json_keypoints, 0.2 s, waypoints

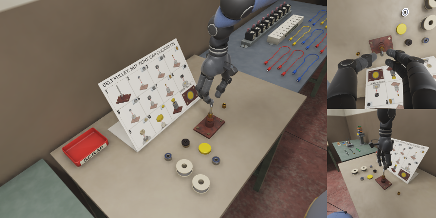R 587 -245 171, 0 1 -100, 35 94 1, 23, tips 0 -23 176, 15 22 178, -15 22 178. Base. Camera 277 385 743, 49 -55 -67, -78 -62 -7
{"arm": {"points": [587.3, -247.0, 290.8, 579.9, -265.3, 170.5, 595.0, -225.3, 171.1], "thumb": [0.0, -23.3, 176.4], "index": [15.2, 22.2, 177.8], "middle": [-15.2, 21.8, 177.8]}, "base": [0.0, 0.0, 0.000]}

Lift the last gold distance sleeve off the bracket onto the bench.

{"arm": {"points": [588.6, -247.7, 259.5, 582.0, -267.1, 139.4, 596.9, -227.6, 139.7], "thumb": [0.0, -22.6, 176.2], "index": [15.2, 22.1, 177.9], "middle": [-15.2, 21.7, 177.9]}}
